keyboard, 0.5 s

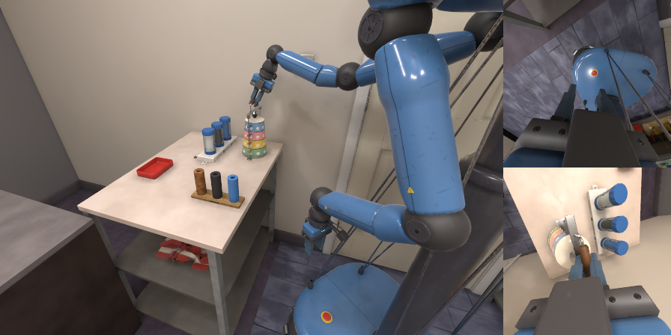R 7 290 1092, -41 91 6, -85 -40 33, 15. L 217 677 577, 0 100 0, 86 0 51, 42. Base. Camera 1333, -1 51 86, 100 1 0

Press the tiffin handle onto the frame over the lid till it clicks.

R> a2 r6 w3 i1 j1 x15
